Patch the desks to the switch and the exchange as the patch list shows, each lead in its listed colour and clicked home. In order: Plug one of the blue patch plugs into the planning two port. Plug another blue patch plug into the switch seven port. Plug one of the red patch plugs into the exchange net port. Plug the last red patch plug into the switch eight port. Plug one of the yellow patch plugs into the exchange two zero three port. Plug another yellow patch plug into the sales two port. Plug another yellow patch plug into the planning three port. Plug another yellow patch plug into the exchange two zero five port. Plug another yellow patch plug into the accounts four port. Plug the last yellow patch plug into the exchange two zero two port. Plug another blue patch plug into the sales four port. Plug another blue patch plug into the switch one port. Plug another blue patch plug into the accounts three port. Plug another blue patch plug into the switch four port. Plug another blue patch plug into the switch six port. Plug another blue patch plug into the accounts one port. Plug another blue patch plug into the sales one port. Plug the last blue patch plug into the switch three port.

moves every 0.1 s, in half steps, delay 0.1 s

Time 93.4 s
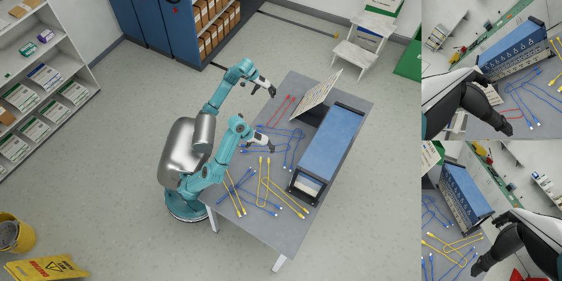C558 R532815431500600500598500478096t515488623i521606624m504606625e475821403 L547833529500600500402500522096t515512623i521394624m504394625e505841575

hold
R498496501 L498496501
R496486500e495488503 L497486502e496488500
R494474501e490476503 L496474500e493476500
R494462501499500498500e486464508 L495464499499500498500e492466498
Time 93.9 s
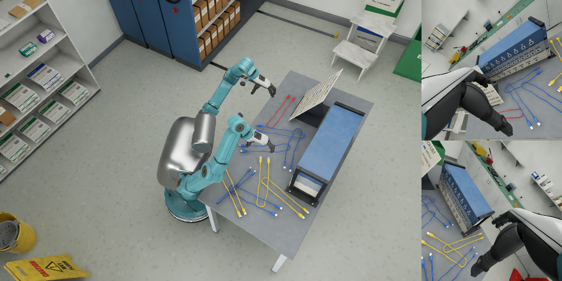C558 R531811431500600500598500478096t515488623i521606624m504606625e473818404 L546830529500600500402500522096t515512623i521394624m504394625e504838575

R497456502e484458516 L496456500e493460495
R500448500e484454528 L498448501e492454491
R500442500e482452538 L500442500e492450486
R498446501e482452533 L498446501e493452488
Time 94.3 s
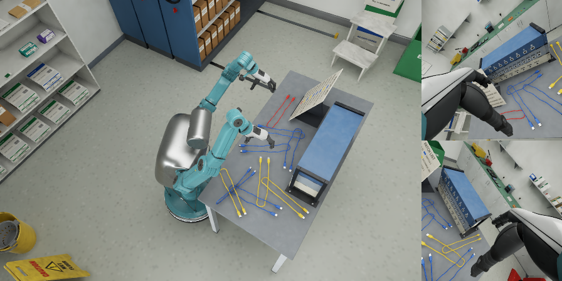C558 R530800431501600500598499478096t515488623i521606624m504606625e470808410 L545819529500600499402501522096t515512623i521394624m504394625e502829573

R500454500e484456525 L500454500e493456492
R502458499e488458523 L500458500e493460495
R503456501e487458526 L502458499e493458495
R501454502e487458530 L500456500e493458495
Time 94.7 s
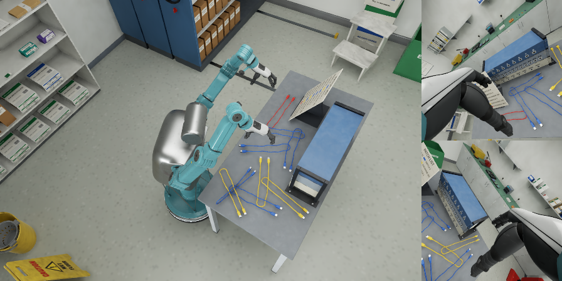C558 R530791431501600500598499478096t515488623i521606624m504606625e467799416 L545809529500600500402500522096t515512623i521394624m504394625e501819572

R500454500e487458537 L500456500e493458495
R502454499e485460555 L500454500e493456492
R503454501e486460545 L503454501e493456492
R495448503499500498500e483456519 L503454501e493456492
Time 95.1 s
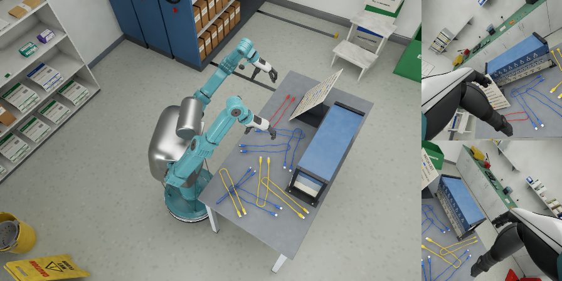C558 R530781431501600500598499478096t515488623i521606624m504606625e464790425 L545799529500600499402500522096t515512623i521394624m504394625e499810570

R483440503499500498500e480450505 L502456499e493456492
R475434505498500497500e474448503 L501456497e493456492
R473430506498500497500e473446506 L502454499e495456491
R474432508501500497500e473448506 L503456501e495456491
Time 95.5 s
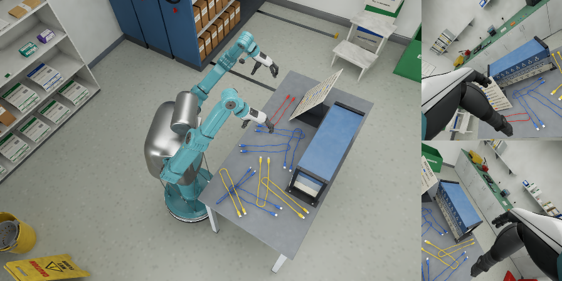C558 R526768432505600499598495478096t515488623i521606624m504606625e459779426 L546790529500600500402500522096t515512623i521394624m504394625e498800568

R478440506501500497500e479450503 L504462500e494460494
R484454504e485452478 L503470498e496466500
R490470503e493468479 L503482498e497478499
Re497488490 L504494500501500502500
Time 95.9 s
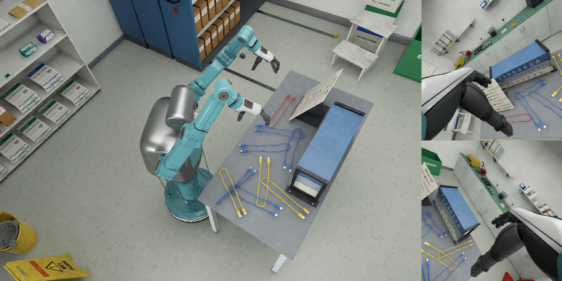C558 R522758433506600499597494478096t515488623i521606624m504606625e456769424 L546783529500600500402500522096t515512623i521394624m504394625e497793568

R500498500
hold
hold
hold
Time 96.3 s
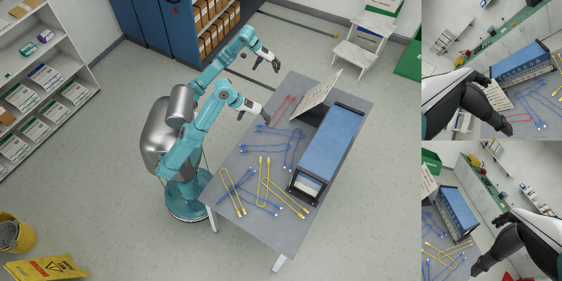C558 R522758433506600499597494478096t515488623i521606624m504606625e456769425 L547783529499600500402499522096t515512623i521394624m504394625e498793568

hold
L503504498502504499500
L508518493505516497500
L515538489509532492500
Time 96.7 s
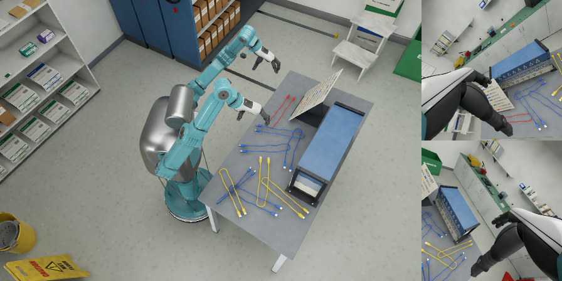C558 R522758433506600499597494478096t515488623i521606624m504606625e456769425 L548785528501600502404500527096t515512623i521394624m504394625e498794568

L522558483513548490500
L523578475517562486500
L520592470520572482500
L512602468519580477500
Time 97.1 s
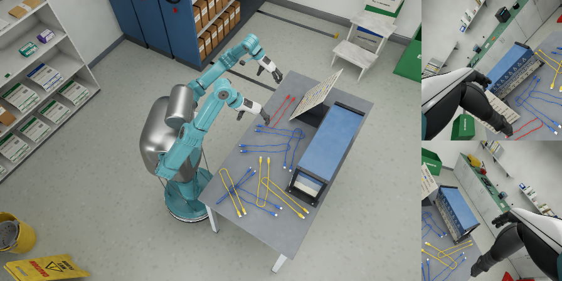C558 R522758433506600499597494478096t515488623i521606624m504606625e456769425 L553800524514598511424503565096t515512623i521394624m504394625e501806574

L499608466519584473500
L486608464517584469500
L474600462513582467500
L463590464510576469500
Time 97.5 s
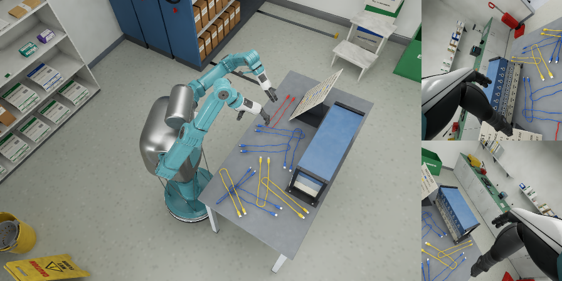C558 R522758433506600499597494478096t515488623i521606624m504606625e456769425 L551822516542591507476504597096t515512623i521394624m504394625e499823583

L456578468506566471500
L456562472504554475500
L464546477502540480500
L475530484502526487500
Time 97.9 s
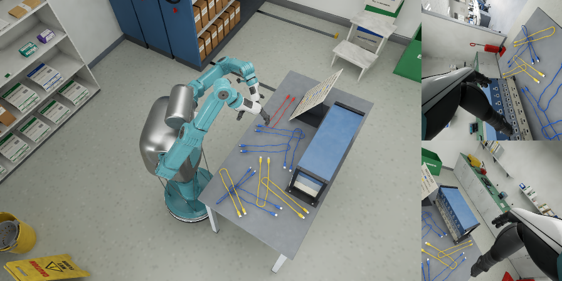C558 R522757433506600499597494478096t515488623i521606624m504606625e456769425 L543836509558581490516501599096t515512623i521394624m504394625e494833590

L486516492501514495500
hold
hold
hold
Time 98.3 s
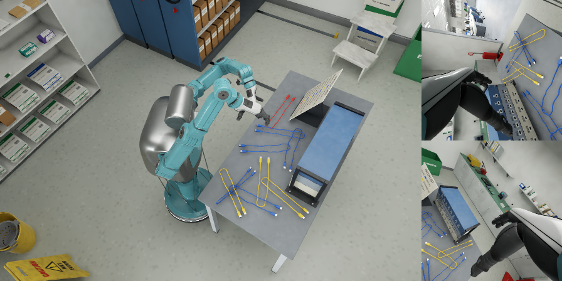C558 R522757433506600499597494478096t515488623i521606624m504606625e456769425 L542838508559579487522499597096t515512623i521394624m504394625e493834591

hold
R503502505502498499500
R511504512505494497500
R519508521510490497500
R525512532517484497500
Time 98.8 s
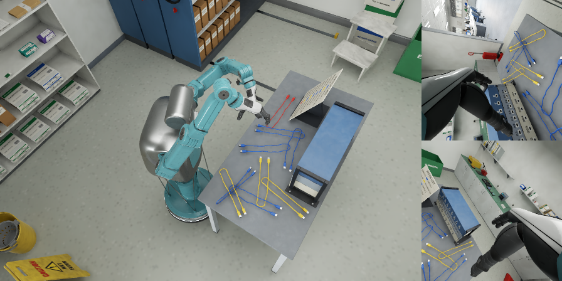C558 R524758435507600502598493481096t515488623i521606624m504606625e457769422 L542838508559579487522500597096t515512623i521394624m504394625e493834591

R530512545523480496500
R533512553530476496500
R530510564537472497500
R526508573545470497500e521518465
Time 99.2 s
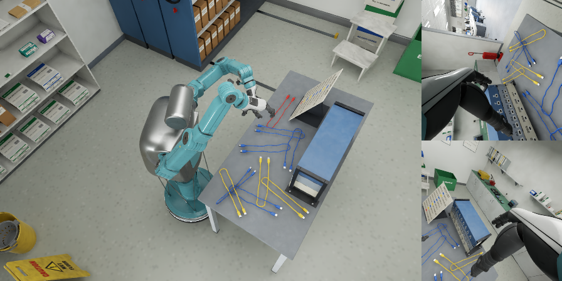C558 R530761446508597521600493495096t515488623i521606624m504606625e461772418 L542838508559579487522500597096t515512623i521394624m504394625e493834591

R518500580553468500500e522520458
R506490582563468505500e527526455
R491476581572466509500e531534450
R479462572581466516500e531542445
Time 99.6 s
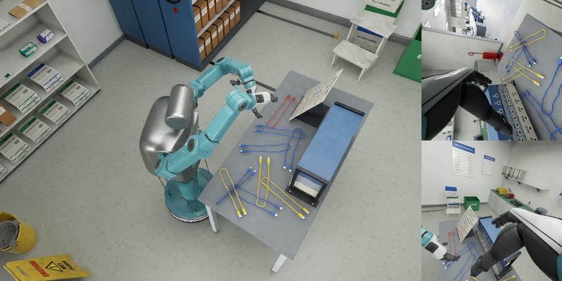C558 R532759464497581558598492516096t515488623i521606624m504606625e466778409 L542837508559579487522500597096t515512623i521394624m504394625e493834591

R467446556587466524500e532546443
R458428531592466532500e530550439
R454414504596466542500e527556438
R456406472597466553500e525564439
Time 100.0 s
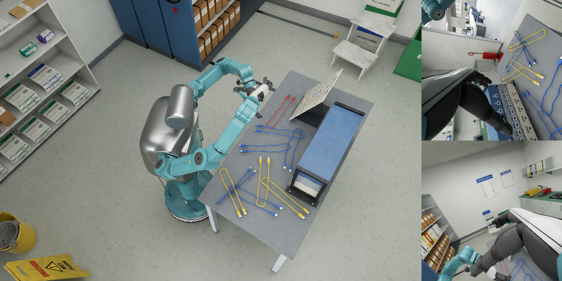C558 R523745476468529590593494535096t515488623i521606624m504606625e472787398 L542837508559579487522500597096t515512623i521394624m504394625e493834591

R466404437598466562500e522568439
R480410405598464570500e517570437
R498426379595460577500e511576438
R517448361590456584500e502576439
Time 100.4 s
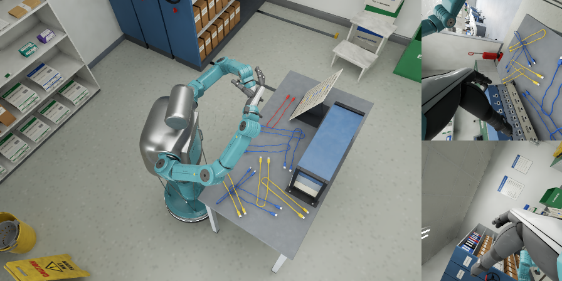C558 R516722460453448571582503557096t515488623i521606624m504606625e476802385 L542838508559579487522500597096t515512623i521394624m504394625e493834591

R537476352584454590500e499576443
R552508357579452593500e490580443
R560540371572452593500
R561572393564450595500
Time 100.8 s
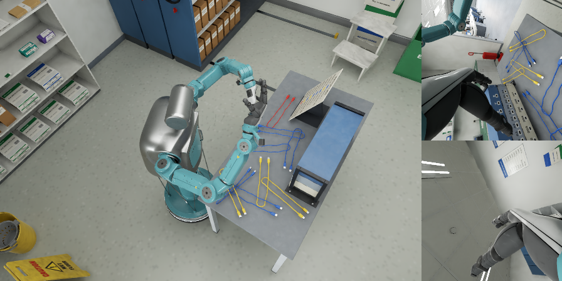C558 R526717428492401512554506584096t515488623i521606624m504606625e474818373 L542837508559579487522500597096t515512623i521394624m504394625e493834591

R557598419558448596500
R548620447550448596500e468566456
R533638474540452594500e466562462
R527652487531462595500e464552465
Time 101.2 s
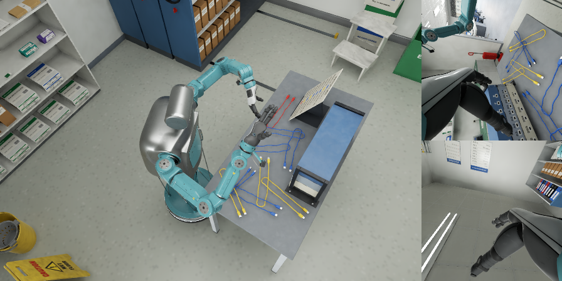C558 R540740411560421484518494598096t515488623i521606624m504606625e467832363 L542838508559579487522500597096t515512623i521394624m504394625e493834591

R524660489524474594500e459538466
R512662489519480593500e460530470
R497660490514486589500e462524474
R485654486508494583500e464518477
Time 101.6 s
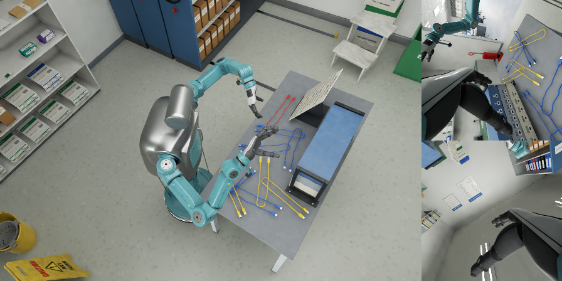C558 R545777409597480491506485599096t515488623i521606624m504606625e459840357 L542837508559579487522500597096t515512623i521394624m504394625e493834591

R474644483505498578500e468514481
R464630481502500572500e472512484
R455618482501502566500e473510485
R449604483500502560500e477508488
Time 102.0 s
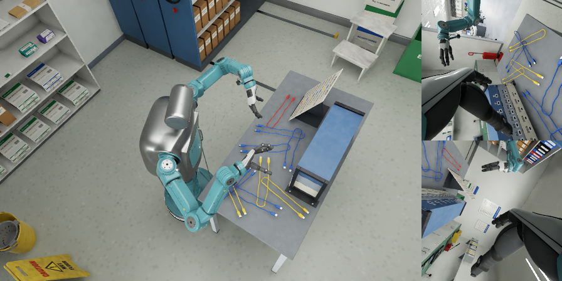C558 R538809406594534492513486598096t515488623i521606624m504606625e452843353 L542838508559579487522500597096t515512623i521394624m504394625e493834591

R444590483499502554500e477506488
R446578483497502548500e481504490
R450564485496504541500e484502493
R455552486496504537500e488500495
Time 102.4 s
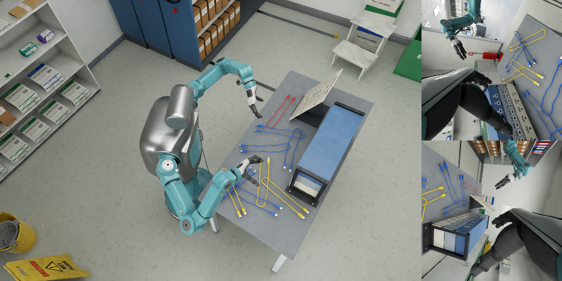C558 R526828402575565490519493598096t515488623i521606624m504606625e447845351 L542838508559579487522500597096t515512623i521394624m504394625e493834591

R464540489496502530500e491500496
R472528491498502520500e494500497
R481518495498502513500
R489508497500500507500
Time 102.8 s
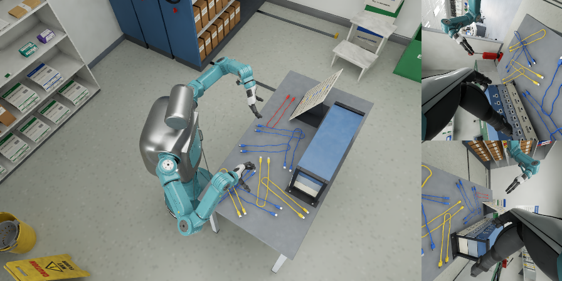C558 R518837400561578487522499598096t515488623i521606624m504606625e445845350 L542838508559579487522499597096t515512623i521394624m504394625e493834591

hold
hold
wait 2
Ri499500500m500487500
Ri497500500m500461491
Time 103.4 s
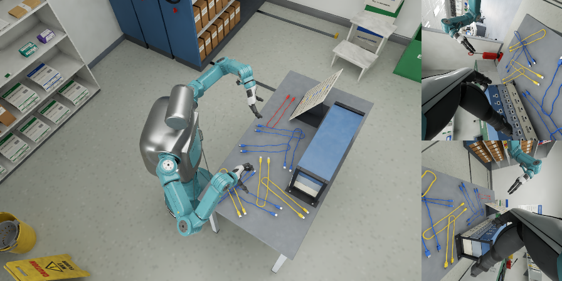C558 R517837400560579487522500598096t515488623i521606624m504606625e445845350 L542838508559579487522500597096t515512623i521394624m504394625e493834591

Ri495500500m501443468
Ri495500500m502452453
Rm502475458
Rm501493477
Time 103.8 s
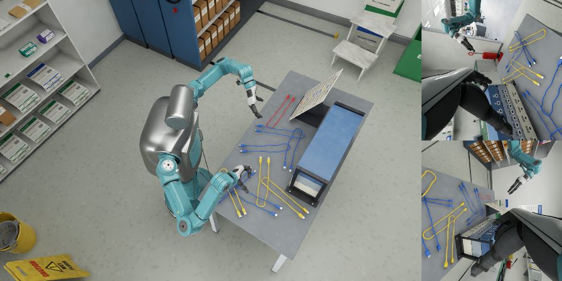C558 R517837400560579487522500598073t515488623i516605624m505546589e445845350 L542838508559579487522500597096t515512623i521394624m504394625e493834591

hold
hold
hold
hold
B501503500
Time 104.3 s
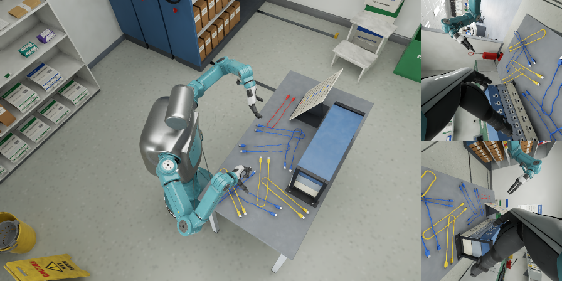C558 R517837400560579487522500598072t515488623i515605624m506543575e445845350 L542838508559579487522500597096t515512623i521394624m504394625e493834591

B502510498
B504521497
B506531496
B507540494
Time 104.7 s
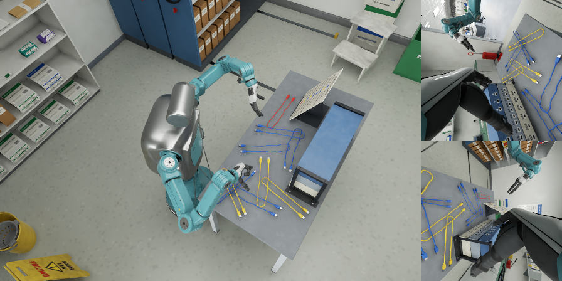C558 R520837406560579487522500597072t515488623i515605624m506543575e447845357 L545837514559579487523499597096t515512623i521394624m504394625e497834598

B509548493
B511555492
R502500503 B512559492
B512562491
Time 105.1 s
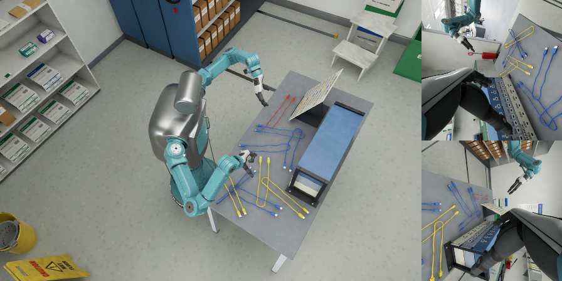C558 R528837426559579485525500597072t515488623i515605624m506543575e454845378 L556838533559579485525499597096t515512623i521394624m504394625e510834618

B512564491
B512564490
B512562491
B512559492
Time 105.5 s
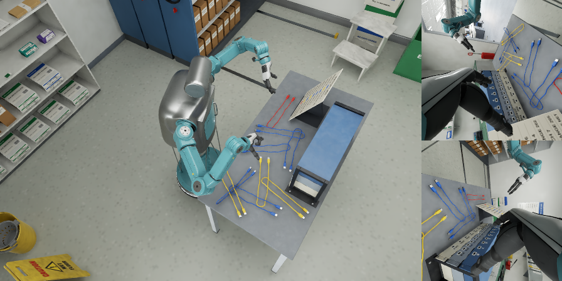C558 R538837450559579483527500596072t515488623i515605624m506543575e463845403 L569838556558579483528500596096t515512623i521394624m504394625e526834641

B511554492
B509548493
B507540494
B506531495
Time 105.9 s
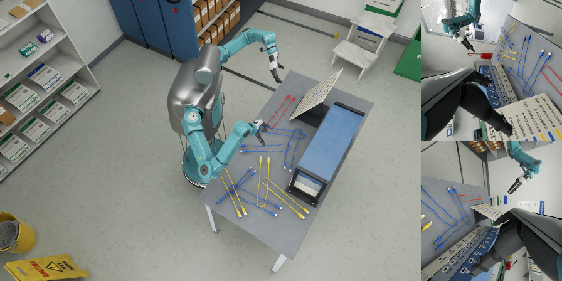C558 R546837467558579482530500596072t515488623i515605624m506543575e470845423 L580838573558579482530500595096t515512623i521394624m504394625e538834659

B504521497
B502511499
hold
hold
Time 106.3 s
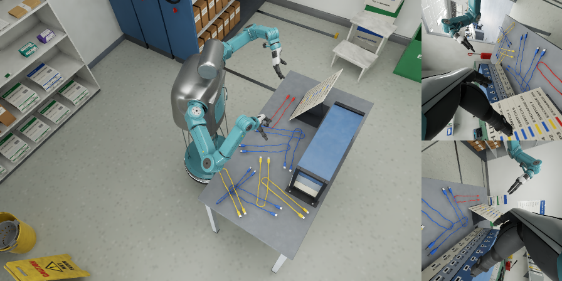C558 R549837472558579482530500595072t515488623i515605624m506543575e472845428 L583838577558579482531500595096t515512623i521394624m504394625e541834664

hold
hold
hold
hold
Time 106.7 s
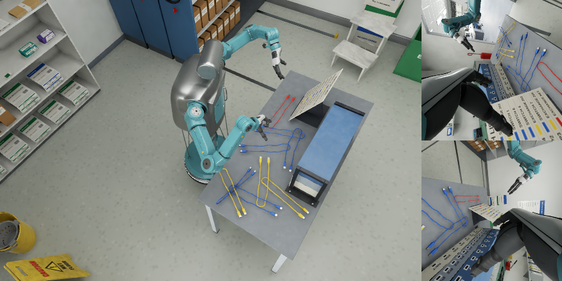C558 R548837471558579482530500595072t515488623i515605624m506543575e472845428 L582838577558579482531499595096t515512623i521394624m504394625e541834664

hold
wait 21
R511518503500506500500t500501500i500495501
R523536503499512498500t500506502i500488502
R531546505499520498500t500512501i500483501
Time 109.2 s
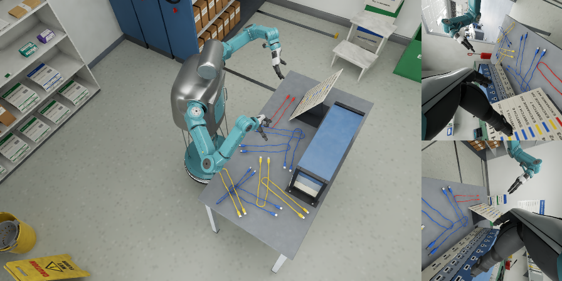C558 R550840472558579480533500594070t515489623i515603624m506543575e472847428 L582837577558579482531499595096t515512623i521394624m504394625e541834664

R532548507499528498500t500515501i500486501
R534554508498534497500t500512500i500488500
R537558509498536497500t500510500i500488500
R542562508498536497500t500512500i500489500
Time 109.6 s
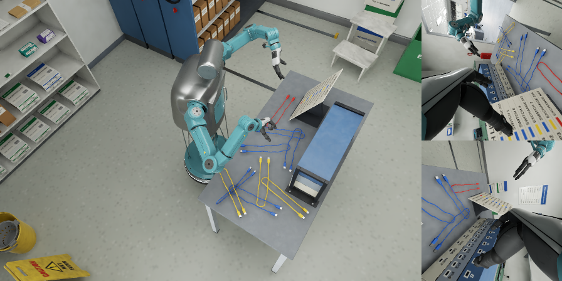C558 R557851473553578467552500585046t515504625i515585626m506543575e475851430 L582838577558579482531499595096t515512623i521394624m504394625e541834664

R542564508498536497500t500512500i500488500
R542564508498536497500t500510500i500489500
R541562507498538497500t500509500i500494500
R541562507498538497500t500509500i500495500
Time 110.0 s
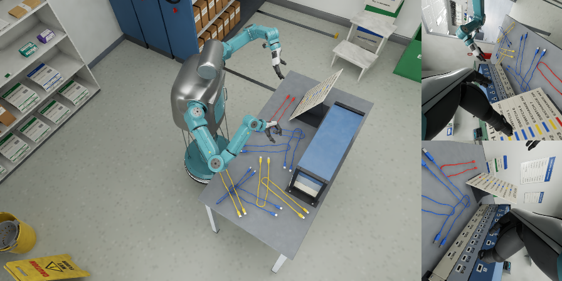C558 R566864474544577453573500569026t515516625i515571626m506543574e483859436 L583838577558579482531499595096t515512623i521394624m504394625e541834664

R541560507496536498500t500502500i500498500
R541560507497536499500t500506499i501489498m500500499
R539560508497538499500t500502500i500499500m500501500
R539560508496538498500t500504499i500497499m500501500
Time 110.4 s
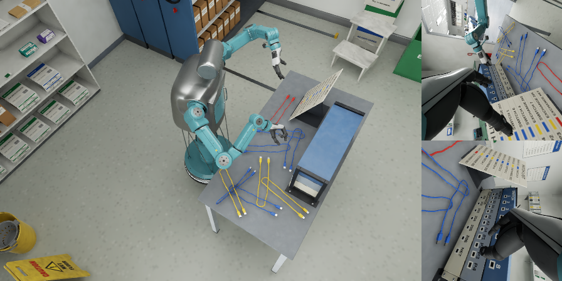C558 R574877475531575442589500547016t515523624i516564625m506543574e491866446 L583838577558579482531499595096t515512623i521394624m504394625e541834664

R541558507495538499500t501512497i501492497m500500498
R541560504496536500500t500501500i500501500m500499500
R542562506497536499500t499500501i499504501
R541564504497536499500m500500501
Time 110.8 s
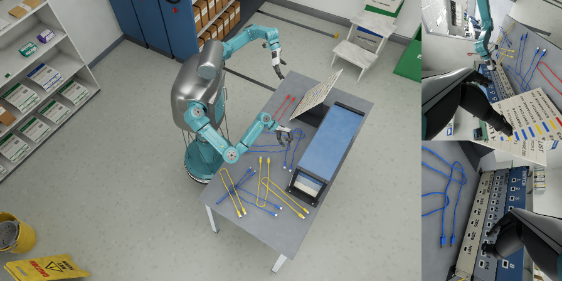C558 R582889476514574434598500521008t516529623i516561624m506543573e500871458 L583838577558579482531499595096t515512623i521394624m504394625e541834664

R541564504496538500500i499504501
R539562500496538500500
R537562497497536499500
R532560491497534499500
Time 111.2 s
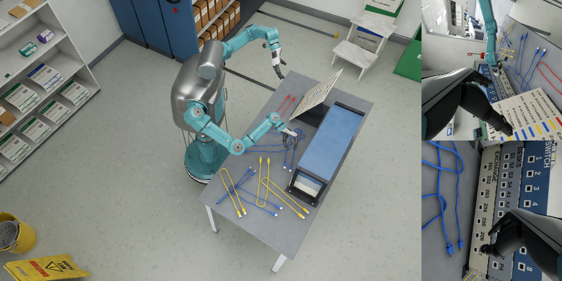C558 R590902476495572431600500493014t515526625i515567626m506544574e508873474 L583838577558579482531499595096t515512623i521394624m504394625e541834664

R525558488497532502500
R518554483498528501500
R512550477498524501500e523474549
R503544468500514500500e514482520
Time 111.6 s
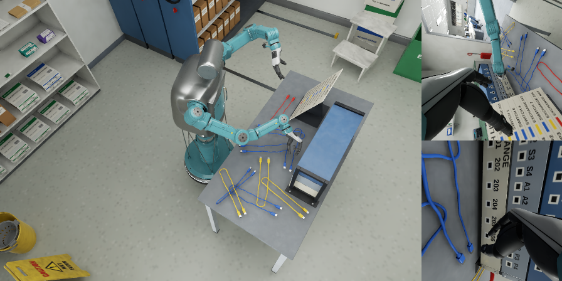C558 R594914473479570432596500471014t515526625i515567626m506544574e514869487 L583838577558579482531499595096t515512623i521394624m504394625e541834664

R496536465e502500496
R496524477500500500500e495506491
R498510492
hold
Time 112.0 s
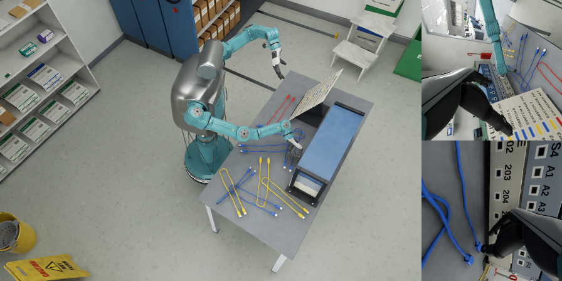C558 R594920468476570433594500467014t515526625i515567626m506544574e514869487 L582838577558579482531499595096t515512623i521394624m504394625e541834664

hold
R494504481
R487510466502500499500
R486514460
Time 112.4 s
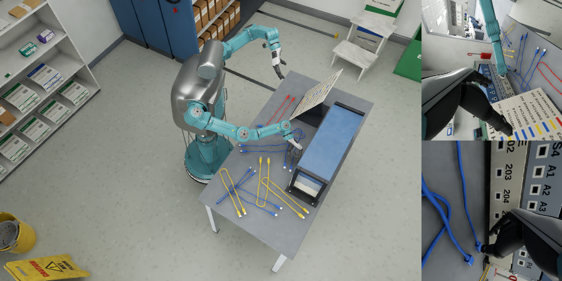C558 R593921466477570433595500467014t515526625i515567626m506544574e512870483 L583838577558579482531500595096t515512623i521394624m504394625e541834664

R488514468
R492518477
R495522487
R497522490
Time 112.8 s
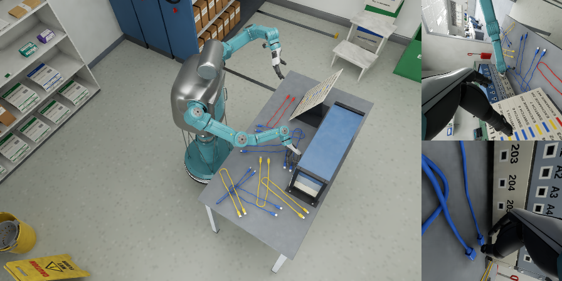C558 R590924460477571433595500467014t515526625i515567626m506544574e510872480 L583838577558579482531500595096t515512623i521394624m504394625e541834664

R499520494
R501512497
hold
hold
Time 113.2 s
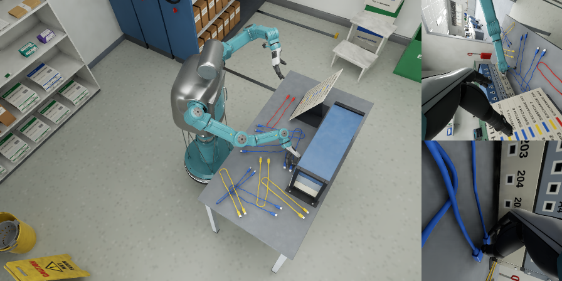C558 R590928458477570433594500467014t515526625i515567626m506544574e510873481 L583838577558579482531499595096t515512623i521394624m504394625e541834664

R498500501t500505500i500497500
Rt500507500i500494500
hold
Rt500506500i500494500
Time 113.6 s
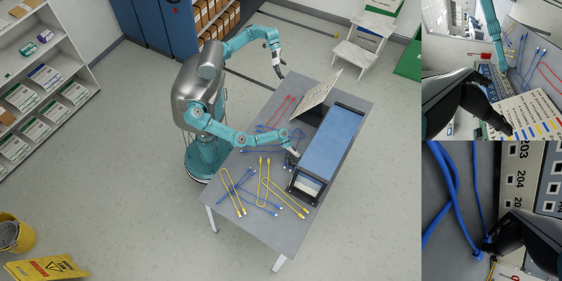C558 R590928458477571433595500467006t515532625i515563626m506544574e510873481 L583838577558579482531499595096t515512623i521394624m504394625e541834664

Rt500505500i500494500
Rt500503500i500498500
Rt501510496i502489496m500500499
Rt503521492i504479491m500500497
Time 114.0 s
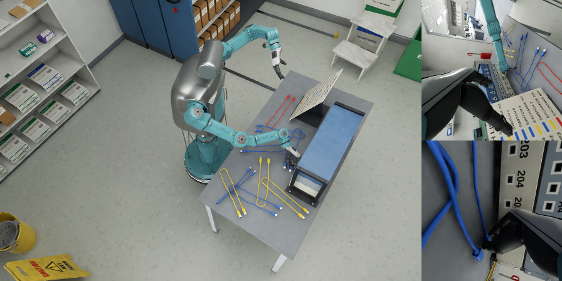C558 R590928458477571433595500467003t515534625i515560626m506544574e510873481 L583838577558579482531500595096t515512623i521394624m504394625e541834664

Rt503528487i505472486
Ri505474488m500500497
Rt503528487i504473487m500500497
Rt504527488m500500497
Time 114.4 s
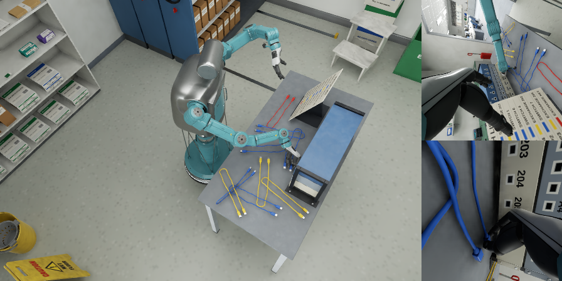C558 R590928458477571433594500467001t514535624i516559625m506544570e510873481 L583838577558579482531500595096t515512623i521394624m504394625e541834664

Rm500500497
hold
Rm500500497
hold
R501498502
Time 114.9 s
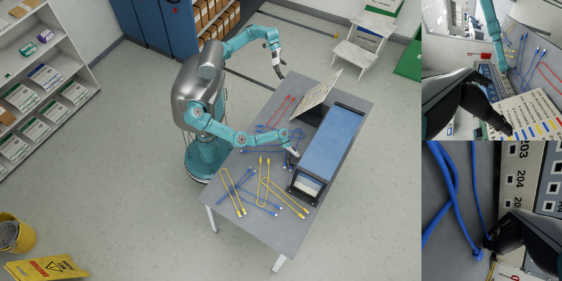C558 R590928458477571433594500467001t514536624i517559625m506544566e510873481 L583838577558579482531500595096t515512623i521394624m504394625e541834664

R503482510t505527488m500500497
R507462521
R510444529
R511432535m500501499
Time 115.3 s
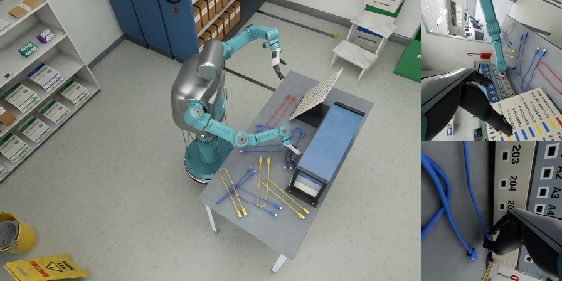C558 R591921462477571433595500467001t515536624i517559625m506544563e511871480 L583838577558579482531499595096t515512623i521394624m504394625e541834664

R511420540
R512412544500496500500e518468499
R508408546500486500500e510472485
R500410544500476500500e502480471
